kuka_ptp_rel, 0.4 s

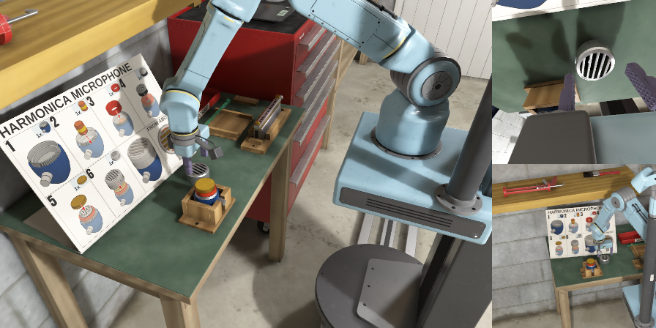R joints -30 51 -3 99 -4 35 15, 532 247 55, -1 -1 -100, 0 -100 1, 69. Torso joints 512. Base. Camera 90 904 667, 32 -72 -61, -92 -40 -1

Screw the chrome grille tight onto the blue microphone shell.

PTP_REL {A1 0.32, A2 2.39, A3 0.24, A4 -0.45, A5 0.66, A6 -2.27, A7 0.41}
